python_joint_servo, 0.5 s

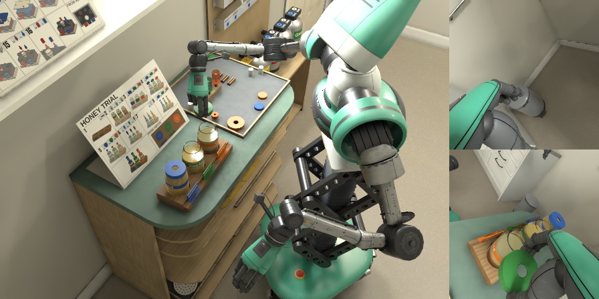R joints 42 42 -28 92 86 -92 -60, 476 -204 980, 1 -1 -100, 2 100 -1, 65, tips 15 7 125, 24 87 126, 6 87 125, -10 42 56, -22 42 51. L joints -24 40 34 133 29 -87 38, 350 454 970, -1 2 -100, -82 -57 0, 96, tips 15 12 123, 21 -106 124, 4 -106 125, -12 -107 122, -28 -104 102. Torso joints 318. Base. Camera 448 1001 2083, -3 -67 -74, -100 5 -1
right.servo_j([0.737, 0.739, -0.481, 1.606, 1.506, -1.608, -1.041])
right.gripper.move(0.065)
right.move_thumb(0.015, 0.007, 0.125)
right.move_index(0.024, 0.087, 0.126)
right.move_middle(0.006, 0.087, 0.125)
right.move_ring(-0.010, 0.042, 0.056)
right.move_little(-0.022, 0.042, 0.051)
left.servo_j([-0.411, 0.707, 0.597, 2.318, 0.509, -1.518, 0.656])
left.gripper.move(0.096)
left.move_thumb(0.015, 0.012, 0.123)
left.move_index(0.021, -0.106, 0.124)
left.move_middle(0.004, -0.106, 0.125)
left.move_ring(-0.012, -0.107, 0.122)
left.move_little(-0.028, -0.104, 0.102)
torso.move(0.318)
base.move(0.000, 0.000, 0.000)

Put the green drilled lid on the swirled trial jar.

right.servo_j([0.989, 0.427, -0.677, 1.315, 1.473, -1.751, -1.282])
right.gripper.move(0.050)
right.move_thumb(0.016, 0.026, 0.123)
right.move_index(0.023, 0.078, 0.126)
right.move_middle(0.006, 0.076, 0.124)
right.move_ring(-0.011, 0.042, 0.057)
left.servo_j([-0.412, 0.706, 0.598, 2.318, 0.510, -1.518, 0.655])
